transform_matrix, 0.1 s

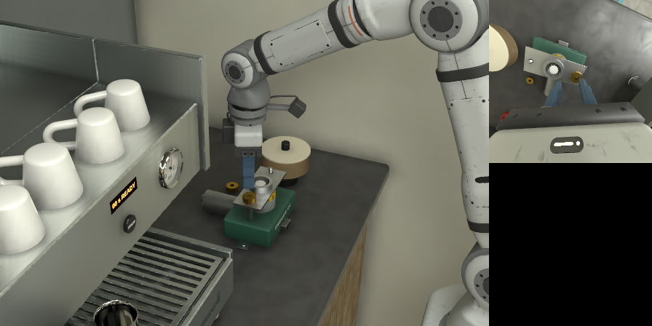R 525 -107 136, 0 0 -100, -38 93 0, 34. Base. Camera 121 906 864, 32 -78 -54, -93 -37 0
matrix: -0.926 -0.378 -0.002 0.525 -0.378 0.926 -0.002 -0.107 0.003 -0.001 -1.000 0.136; gripper: 0.034
base: 0.000 0.000 0.000

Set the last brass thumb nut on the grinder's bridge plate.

matrix: -0.669 -0.744 -0.001 0.542 -0.744 0.669 -0.003 -0.132 0.003 -0.001 -1.000 0.136
